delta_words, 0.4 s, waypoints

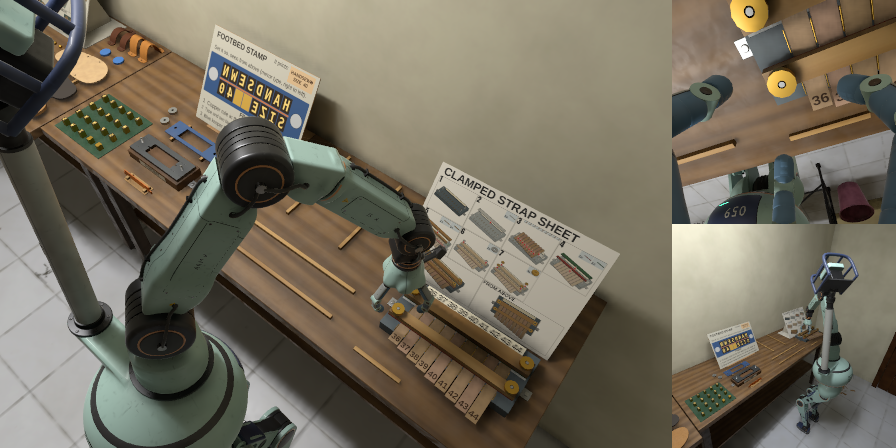R 144 1011 579, 1 100 0, -2 0 -100, 84, tips 0 -50 147, 44 25 146, -43 25 147. Base. Camera 1954, 0 79 61, 100 0 0

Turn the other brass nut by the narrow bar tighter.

R left 37 up 66 near 43 tipaway 0 open 1t500500500i499500500m499501500 B500500500
